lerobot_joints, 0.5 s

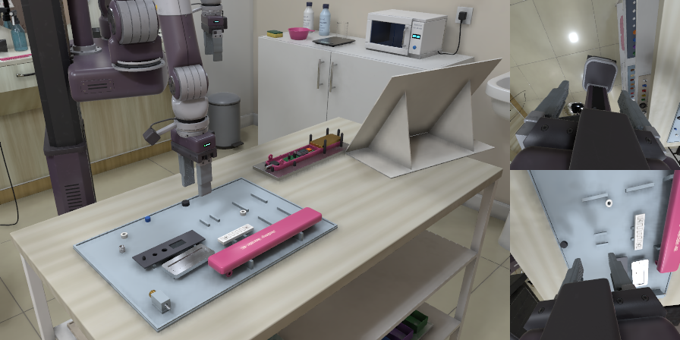R joints 80 13 61 85 3 21 -105, 121 -510 98, 2 1 -100, 39 -92 0, 49. L joints -16 14 8 131 0 27 16, 333 107 236, 0 0 -100, 0 -100 0, 94. Torso joints 815. Base. Camera -70 -1414 572, 30 85 -43, 94 -34 0
{"right_j1.pos": 80.0, "right_j2.pos": 12.9, "right_j3.pos": 61.4, "right_j4.pos": 84.7, "right_j5.pos": 2.7, "right_j6.pos": 21.2, "right_j7.pos": -105.5, "right_grip.pos": 52, "left_j1.pos": -16.4, "left_j2.pos": 14.0, "left_j3.pos": 8.5, "left_j4.pos": 130.8, "left_j5.pos": 0.2, "left_j6.pos": 26.8, "left_j7.pos": 16.2, "left_grip.pos": 100, "t1.pos": 814.7, "forward.pos": 0.0, "left.pos": 0.0, "turn_left.pos": 0.0}

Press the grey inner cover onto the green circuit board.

{"right_j1.pos": 94.1, "right_j2.pos": 29.1, "right_j3.pos": 51.4, "right_j4.pos": 67.7, "right_j5.pos": 0.5, "right_j6.pos": 32.3, "right_j7.pos": -117.5, "right_grip.pos": 52, "left_j1.pos": -16.4, "left_j2.pos": 14.0, "left_j3.pos": 8.5, "left_j4.pos": 130.8, "left_j5.pos": 0.1, "left_j6.pos": 26.8, "left_j7.pos": 16.3, "left_grip.pos": 100, "t1.pos": 814.7, "forward.pos": 0.0, "left.pos": 0.0, "turn_left.pos": 0.0}
